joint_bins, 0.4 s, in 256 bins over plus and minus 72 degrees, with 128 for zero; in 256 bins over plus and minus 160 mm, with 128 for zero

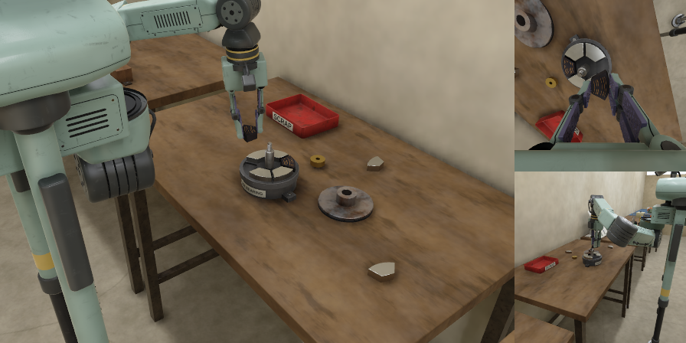R joints -82 102 61 131 63 99 63, 544 64 908, 6 -3 -100, -88 47 -7, 29. Torso joints 546. Base. Camera 6 -694 1404, 50 67 -55, 81 -59 0

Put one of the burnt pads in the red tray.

133 134 144 105 139 124 105 1 128 128 128 128
